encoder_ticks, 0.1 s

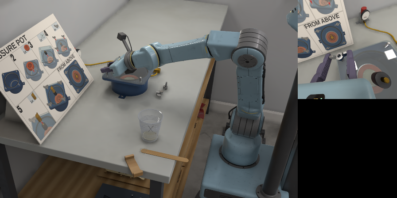R joints -87 23 -87 115 29 1 173, 587 82 111, 89 -18 -42, -18 -98 4, 40. Torso joints 255. Camera 132 1173 732, 22 -81 -55, -96 -29 3
1060,2315,1053,3352,2383,2062,4017,40,255

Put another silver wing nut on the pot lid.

1063,2321,1058,3362,2385,2052,4016,31,255
